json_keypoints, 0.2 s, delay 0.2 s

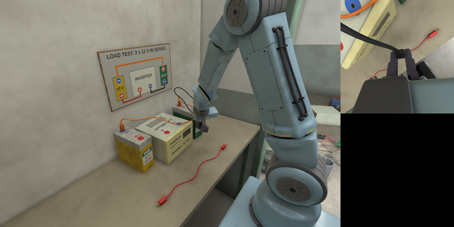R 449 -141 175, 27 -21 -94, -53 -85 4, 15. Base. Camera 66 428 576, 63 -64 -44, -73 -68 -6
{"arm": {"points": [416.3, -116.4, 288.3, 457.8, -126.8, 174.8, 439.4, -156.1, 176.1]}, "base": [0.0, 0.0, 0.000]}

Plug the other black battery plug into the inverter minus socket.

{"arm": {"points": [439.7, -95.9, 313.0, 505.2, -121.9, 215.3, 495.5, -139.3, 215.5]}}
